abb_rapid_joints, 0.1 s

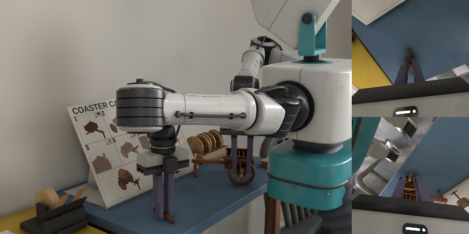R joints 108 6 -101 122 -80 83 -7, 275 -17 63, 8 -14 -99, 87 50 0, 30. L joints 112 70 -123 132 -92 76 42, 328 283 14, 0 0 -100, -32 -95 0, 15. Torso joints 283. Camera -361 1077 492, 62 -76 -21, -78 -63 -1
T_ROB_R: MoveAbsJ [107.9,6.2,-100.6,121.9,-80.3,83.0,-7.1], vmax, fine, tool0;
T_ROB_R: g_MoveTo 29.5;
T_ROB_L: MoveAbsJ [112.5,69.7,-123.0,132.4,-92.4,76.4,42.1], vmax, fine, tool0;
T_ROB_L: g_MoveTo 14.9;
Set_torso [283.3];

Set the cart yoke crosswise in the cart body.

T_ROB_R: MoveAbsJ [108.0,6.1,-100.4,121.8,-80.1,83.1,-7.2], vmax, fine, tool0;
T_ROB_L: MoveAbsJ [112.6,69.8,-122.9,132.4,-92.2,76.5,42.1], vmax, fine, tool0;
T_ROB_L: g_MoveTo 0.1;
